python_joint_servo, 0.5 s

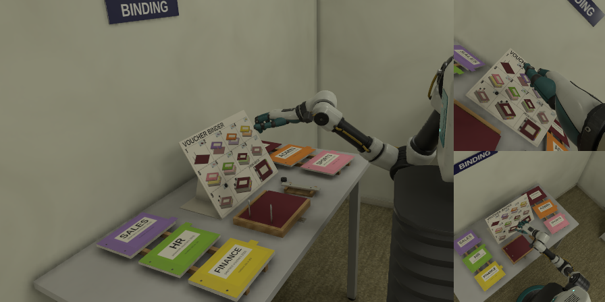R joints 15 22 118 13 -65 13, 556 -316 247, 49 -2 -87, 87 -3 49, 0, tips 64 96 80, 23 80 105, 5 84 111, -13 79 106, -32 69 91. Torso joints 364. Base. Camera 187 885 696, 37 -85 -36, -93 -37 -9
arm.servo_j([0.263, 0.385, 2.067, 0.222, -1.133, 0.222])
arm.gripper.move(0.000)
arm.move_thumb(0.064, 0.096, 0.080)
arm.move_index(0.023, 0.080, 0.105)
arm.move_middle(0.005, 0.084, 0.111)
arm.move_ring(-0.013, 0.079, 0.106)
arm.move_little(-0.032, 0.069, 0.091)
torso.move(0.364)
base.move(0.000, 0.000, 0.000)

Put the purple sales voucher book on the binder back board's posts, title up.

arm.servo_j([0.227, 0.370, 2.023, 0.178, -0.973, 0.234])
arm.move_thumb(0.064, 0.096, 0.079)
